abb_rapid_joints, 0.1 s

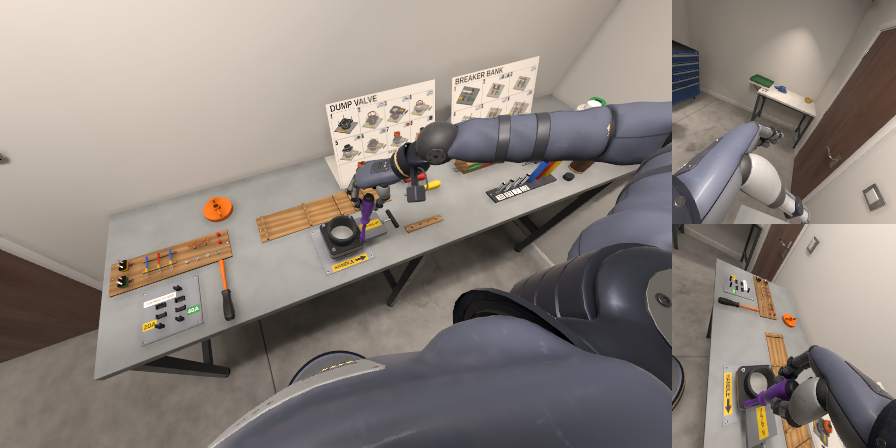R joints 96 75 -117 124 79 -36 -1, 430 -238 1121, 0 -2 -100, 63 78 -2, 20, tips 15 28 124, 24 61 125, 6 66 125, -11 43 56, -22 42 51. L joints -1 139 22 138 -97 103 14, 398 404 1463, 74 40 -54, 48 -88 0, 96, tips 15 12 123, 21 -106 124, 4 -106 125, -13 -107 122, -28 -104 102. Torso joints 916. Base. Head -22 57. Camera 115 -27 1614, 50 -21 -84, -38 -92 0
T_ROB_R: MoveAbsJ [95.9,74.8,-116.6,123.8,79.4,-35.9,-1.0], vmax, fine, tool0;
T_ROB_R: g_MoveTo 20.4;
T_ROB_R: Set_thumb [14.9,27.7,124.2];
T_ROB_R: Set_index [23.9,60.8,125.4];
T_ROB_R: Set_middle [6.2,65.5,124.8];
T_ROB_R: Set_ring [-10.5,43.3,55.7];
T_ROB_R: Set_little [-22.0,41.6,50.7];
T_ROB_L: MoveAbsJ [-1.4,138.8,22.4,138.1,-96.8,102.7,13.7], vmax, fine, tool0;
T_ROB_L: g_MoveTo 96.0;
T_ROB_L: Set_thumb [15.1,12.0,123.1];
T_ROB_L: Set_index [21.1,-105.7,124.2];
T_ROB_L: Set_middle [4.0,-106.2,125.3];
T_ROB_L: Set_ring [-12.5,-106.9,121.5];
T_ROB_L: Set_little [-28.1,-104.4,102.2];
Set_torso [916.0];
Set_base [0.0,0.0,0.0];
Set_head [-22.3,57.3];

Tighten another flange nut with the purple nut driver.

T_ROB_R: MoveAbsJ [94.9,72.9,-114.6,117.5,102.1,-39.0,-34.3], vmax, fine, tool0;
T_ROB_R: g_MoveTo 5.2;
T_ROB_R: Set_thumb [16.9,50.7,116.2];
T_ROB_R: Set_index [21.9,49.8,121.4];
T_ROB_R: Set_middle [6.2,51.8,119.1];
T_ROB_R: Set_ring [-10.7,43.6,55.5];
T_ROB_R: Set_little [-21.4,41.1,51.6];
T_ROB_L: MoveAbsJ [-1.4,138.8,22.3,138.1,-96.9,102.7,13.7], vmax, fine, tool0;
Set_head [-22.2,57.2];
